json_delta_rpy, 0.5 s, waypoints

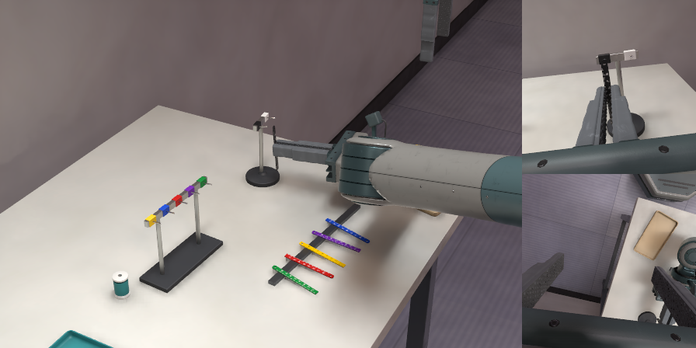R 500 -399 278, 0 0 -100, 0 100 0, 128. L 747 -186 94, 100 0 -8, 0 -100 0, 8. Camera 175 1225 969, 34 -78 -52, -92 -39 -1

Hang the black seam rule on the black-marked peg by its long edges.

{"right": {"position": {"x": -0.1, "y": 0.0, "z": 0.3}, "rotation": {"roll": -0.1, "pitch": -0.1, "yaw": 0.0}}, "left": {"position": {"x": 8.2, "y": 1.3, "z": 2.0}, "rotation": {"roll": 0.3, "pitch": -0.2, "yaw": 0.0}, "grip": 0.00}}
